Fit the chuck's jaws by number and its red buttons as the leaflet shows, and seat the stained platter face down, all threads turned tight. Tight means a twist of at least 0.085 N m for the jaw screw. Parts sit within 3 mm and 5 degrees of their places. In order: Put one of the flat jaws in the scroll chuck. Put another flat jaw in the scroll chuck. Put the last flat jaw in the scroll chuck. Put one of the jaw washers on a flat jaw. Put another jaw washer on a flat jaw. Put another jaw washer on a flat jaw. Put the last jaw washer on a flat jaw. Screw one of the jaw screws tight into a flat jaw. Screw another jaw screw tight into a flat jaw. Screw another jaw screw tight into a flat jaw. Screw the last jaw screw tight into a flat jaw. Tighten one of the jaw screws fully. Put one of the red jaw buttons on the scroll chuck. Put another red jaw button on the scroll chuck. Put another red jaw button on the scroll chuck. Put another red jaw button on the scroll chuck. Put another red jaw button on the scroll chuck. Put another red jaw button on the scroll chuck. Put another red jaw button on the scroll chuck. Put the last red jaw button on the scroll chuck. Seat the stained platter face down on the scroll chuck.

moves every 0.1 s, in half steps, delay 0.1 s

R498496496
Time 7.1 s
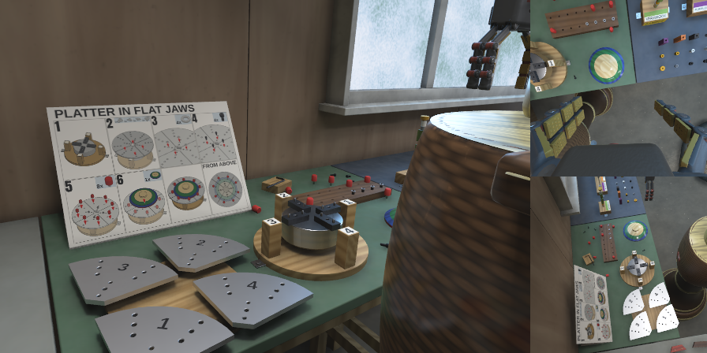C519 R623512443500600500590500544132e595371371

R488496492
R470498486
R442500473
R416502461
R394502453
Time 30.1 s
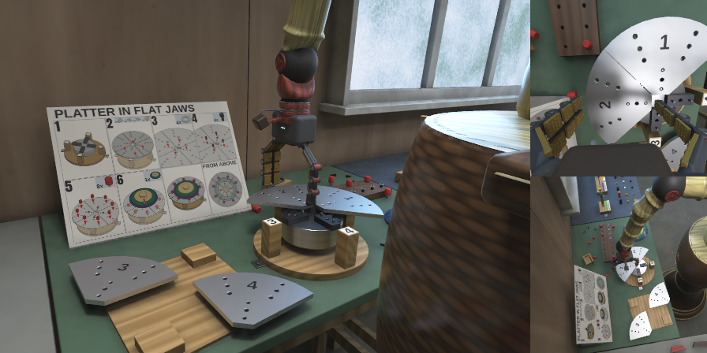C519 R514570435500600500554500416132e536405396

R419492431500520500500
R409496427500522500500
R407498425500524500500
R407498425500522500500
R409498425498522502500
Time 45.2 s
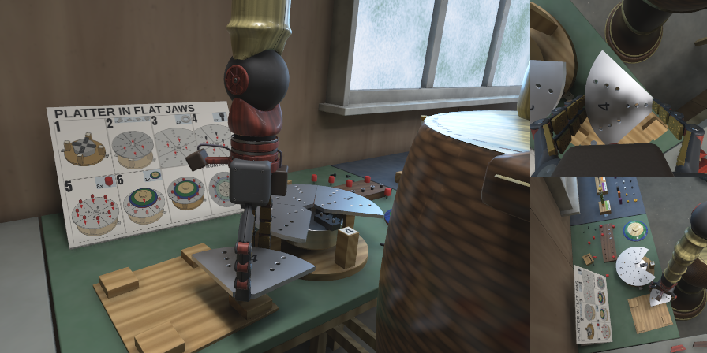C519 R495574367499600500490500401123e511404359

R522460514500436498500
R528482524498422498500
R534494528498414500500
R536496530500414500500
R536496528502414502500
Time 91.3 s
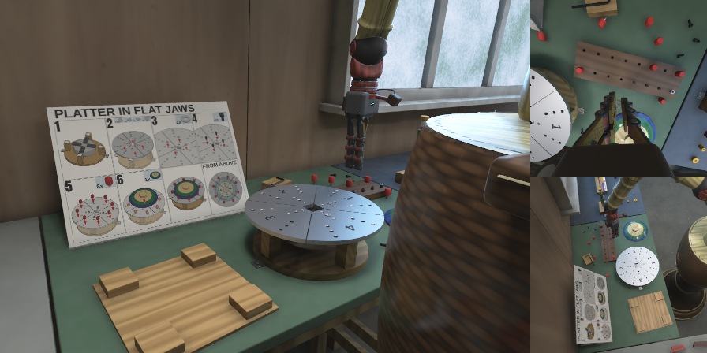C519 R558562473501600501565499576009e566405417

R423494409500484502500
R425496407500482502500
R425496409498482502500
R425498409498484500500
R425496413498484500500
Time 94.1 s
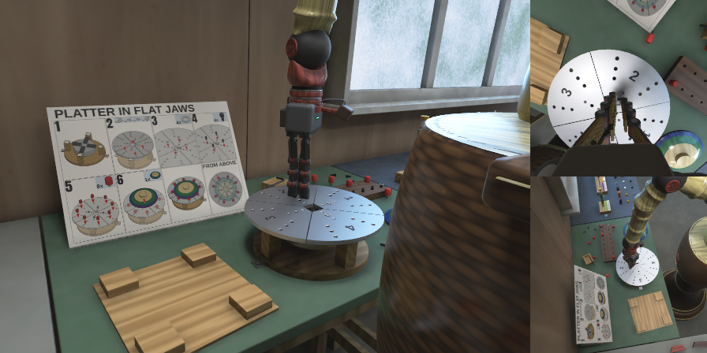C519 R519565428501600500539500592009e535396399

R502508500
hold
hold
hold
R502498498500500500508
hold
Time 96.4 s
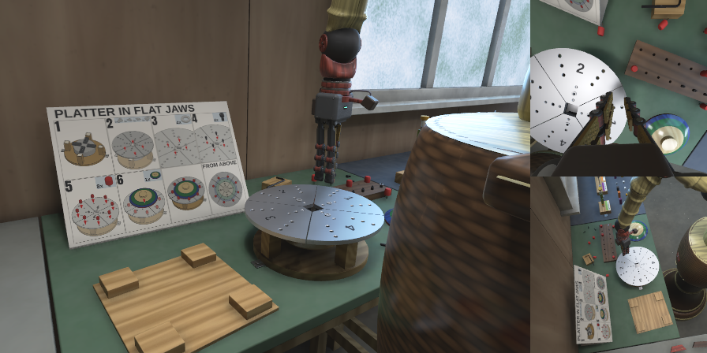C519 R539562449499600500560501580022e550397406

R581496585502526498500
R581496587502526498500
R583498587502526498500
R581498589502526498500
R581498587502528500500
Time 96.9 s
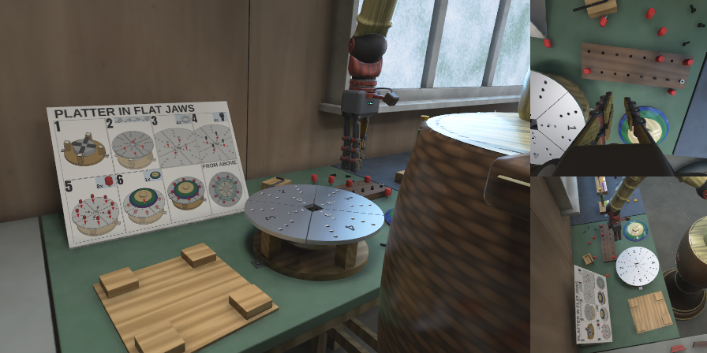C519 R560562471500600499576500565022e565403414

R579496587502526500500
R579496585502526498500
R577500583502526498500
R573506581502528498500
R563530567500526498500
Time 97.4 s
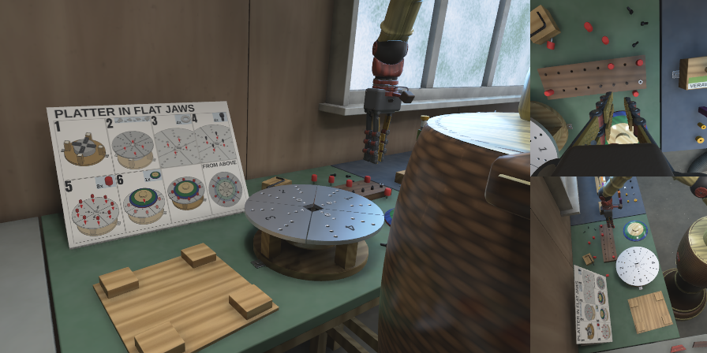C519 R580562493500600499589500545022e578413422

R547554551502524498500
R532568530502522498500
R518566518502518498500
R508550508502510500500
R502534500
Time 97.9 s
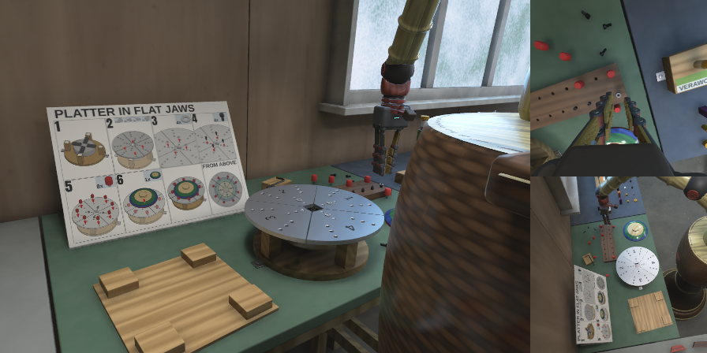C519 R590576504500600498596500528022e584430429

R500514498
hold
hold
hold
hold
hold
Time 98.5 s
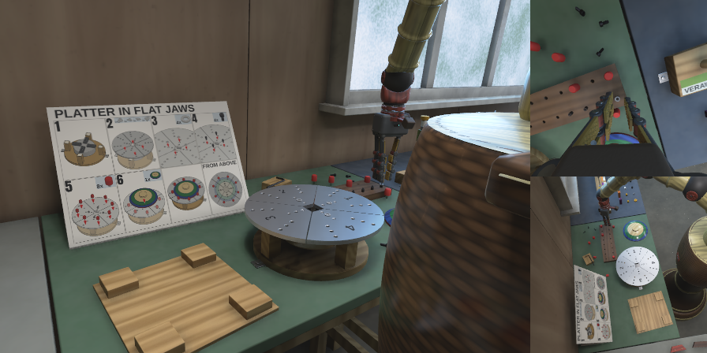C519 R590580504500600499596500527023e585435431

hold
R496494496
hold
R496494496
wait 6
R500508498
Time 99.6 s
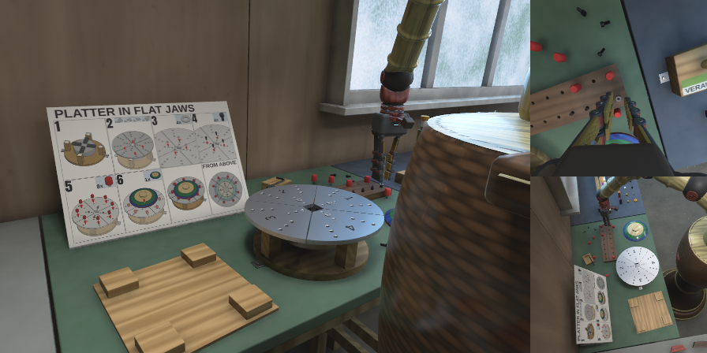C519 R590579504500600499596500528022e584434430

R500520498502500500500
R500524496
R500516498
R500508496
hold
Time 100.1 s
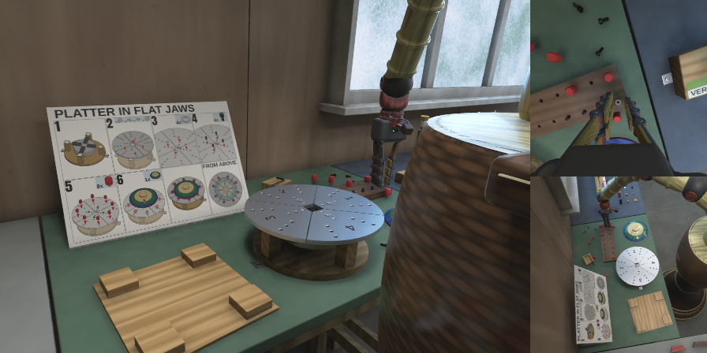C519 R590584504500600500596500528022e585438431

hold
R500494498500500498487
hold
hold
hold
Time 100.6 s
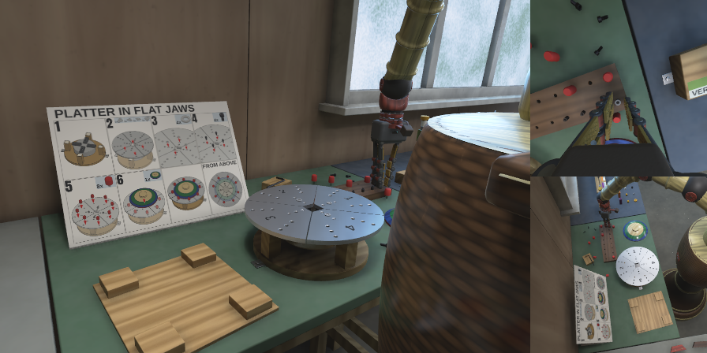C519 R590585504501600500596499527022e584438431

hold
hold
hold
R498496496502500500497
hold
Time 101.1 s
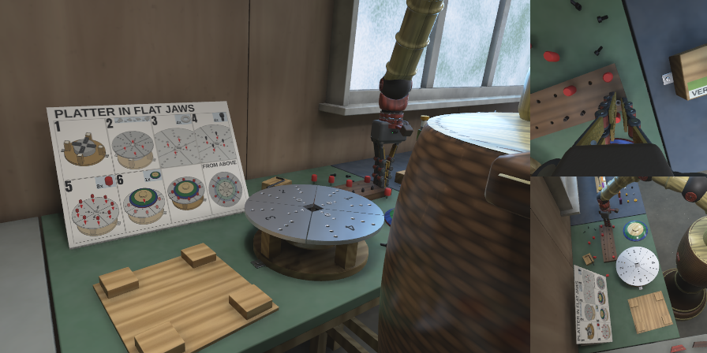C519 R590585504501600500596499527010e584438431

hold
R500496498
hold
hold
hold
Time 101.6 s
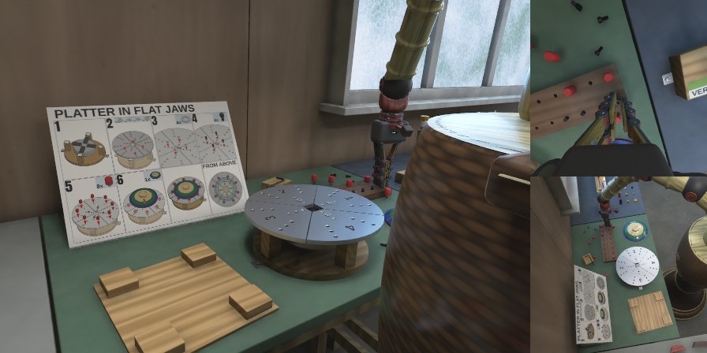C519 R590585504501600500596499527008e584438431

R498482496
R496466494500498500500
R490440488500494500500
R482422476500490500500
R472410464500486500500
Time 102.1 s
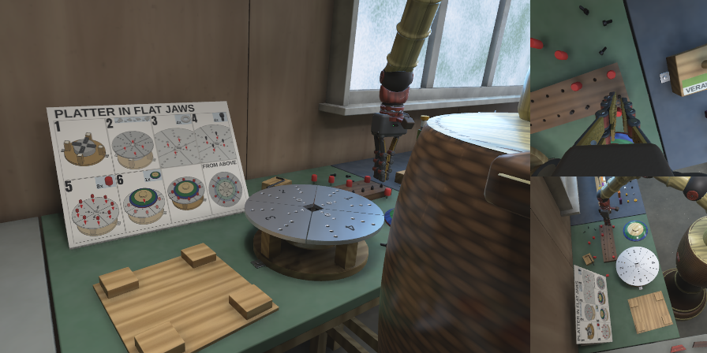C519 R589577503501600501595499530008e584433430

R463414450498482500500
R447438431498482500500
R433464415498480500500
R425488403498480500500
R423494401498480500500
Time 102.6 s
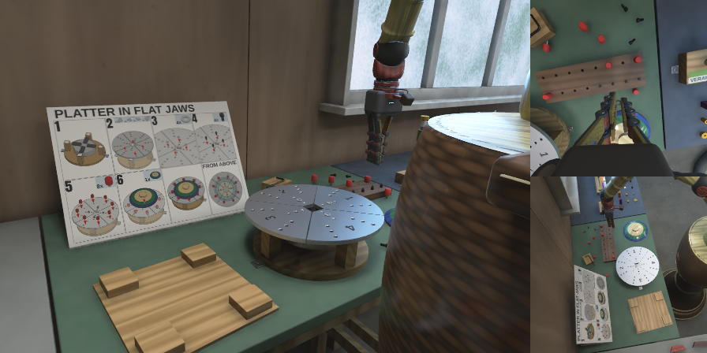C519 R576563487501600501590499544008e577412421

R423496399498482500500
R423496401498482502500
R421496399498482502500
R421496399498482502500
R421496399498482500500
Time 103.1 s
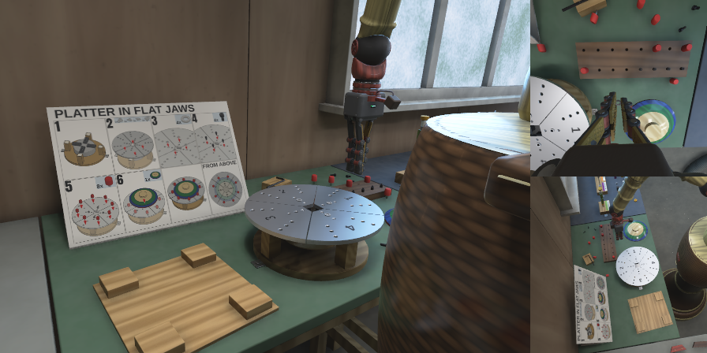C519 R557562463501600501581499558008e565402413

R423498399498482500500
R423496401498482500500
R423496401498482502500
R423496401500480502500
R423498401500480502500
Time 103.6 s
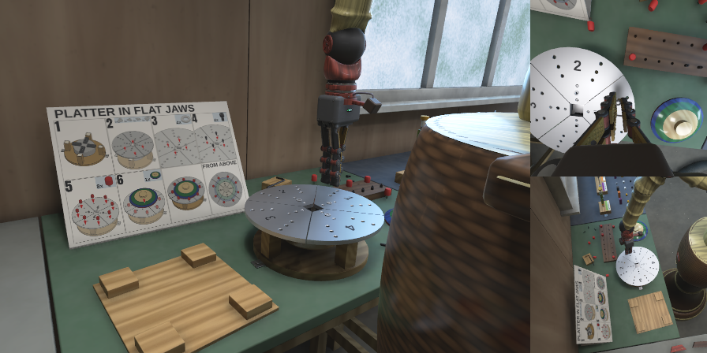C519 R537562439501600500571499570008e551396403

R425498401498482502500
R427498405498484502500
R437496417498484500500
R449498433498486500500
R468508460498492502500
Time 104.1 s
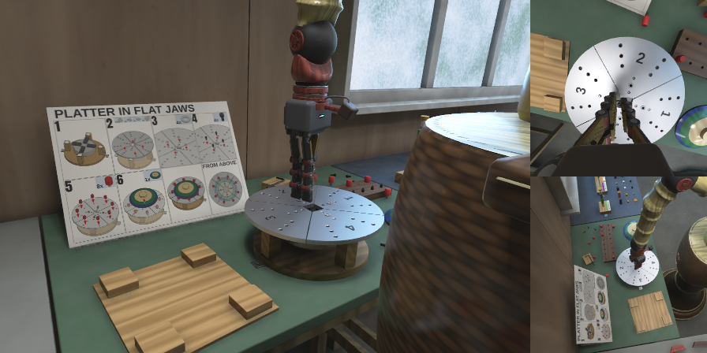C519 R519562416502600501560499580008e535393391

R486514482
R500512496
hold
hold
hold
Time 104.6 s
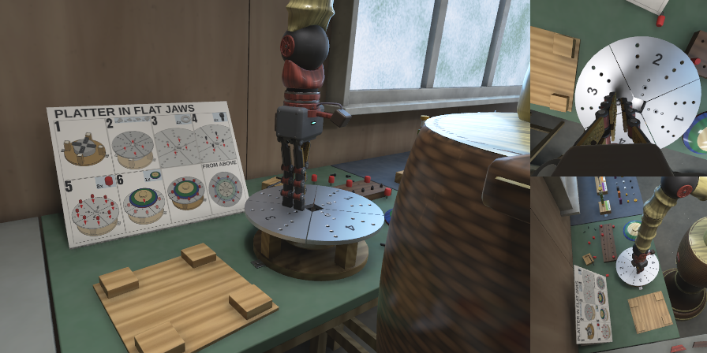C519 R516565412501600500558500581008e531394390

hold
hold
R504498502
R506500502
hold
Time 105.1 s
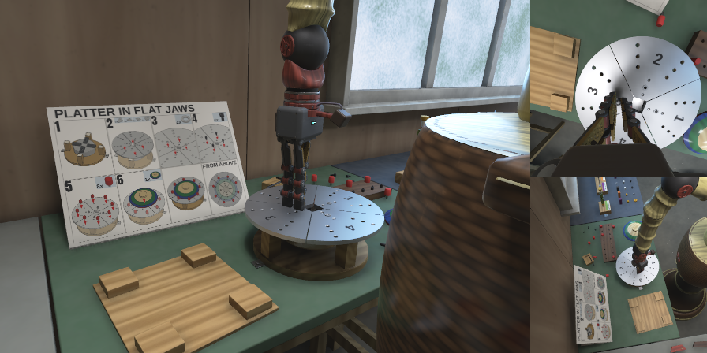C519 R516565412501600500558500581008e531394390

hold
hold
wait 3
R502502500500498500500
R502508500
R502510500500498502500
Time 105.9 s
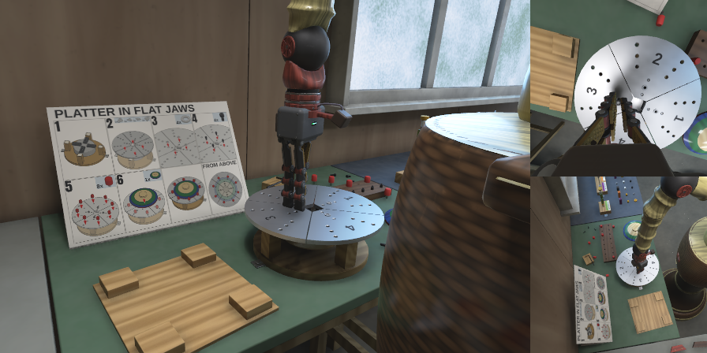C519 R516565413501600500558500582008e531395390

R502508500
hold
hold
hold
hold
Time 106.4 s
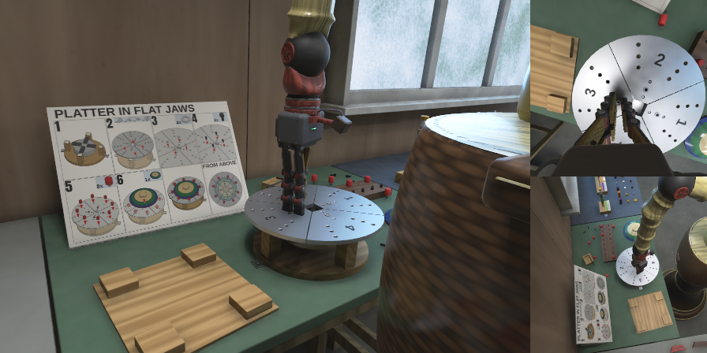C519 R516567413500600500557500582008e530397392

R504498500500500500509
hold
hold
hold
R502496498
hold
